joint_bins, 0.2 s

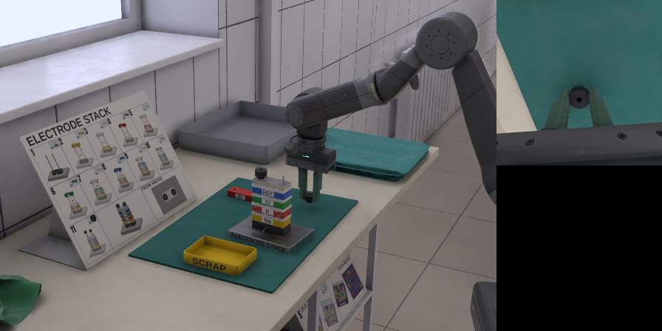R joints 20 40 74 0 66 -86, 551 -247 41, 0 0 -100, 91 -41 0, 24. Torso joints 374. Camera 446 1399 739, 14 -92 -35, -99 -15 0

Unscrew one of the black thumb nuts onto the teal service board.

128 130 130 128 123 128 43 128
